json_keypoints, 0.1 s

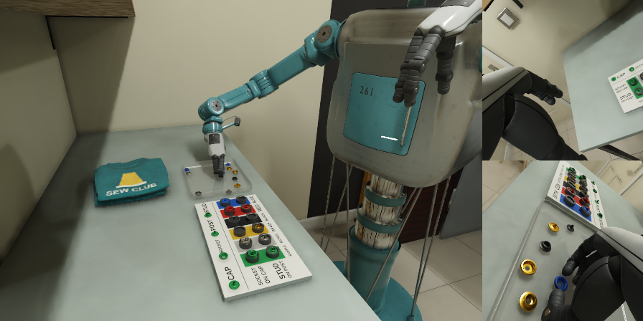R 445 -306 0, -7 9 -99, 53 85 4, 12, tips 17 27 106, 17 66 108, 7 44 74. L 398 222 350, 0 0 -100, -100 0 0, 96, tips 15 12 123, 21 -106 124, 4 -106 125. Base. Camera 866 431 429, -51 -76 -41, -83 56 0
{"right": {"points": [452.6, -316.5, 119.5, 436.0, -319.6, -0.4, 453.1, -292.2, 0.9], "thumb": [17.3, 27.5, 106.3], "index": [17.3, 66.2, 107.6], "middle": [6.7, 43.6, 73.8]}, "left": {"points": [397.7, 221.7, 469.7, 339.7, 221.6, 349.7, 455.7, 221.6, 349.7], "thumb": [15.2, 12.0, 123.1], "index": [21.2, -105.7, 124.2], "middle": [4.1, -106.2, 125.3]}, "base": [0.0, 0.0, 0.000]}

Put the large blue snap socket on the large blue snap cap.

{"right": {"points": [452.6, -316.6, 118.5, 436.7, -318.4, -1.3, 452.3, -293.6, -0.2], "thumb": [17.3, 30.5, 106.3], "index": [17.3, 63.2, 107.6], "middle": [6.7, 43.7, 74.0]}, "left": {"points": [398.0, 221.6, 469.5, 340.0, 221.6, 349.5, 456.0, 221.6, 349.5]}, "base": [-0.1, 0.0, 0.000]}
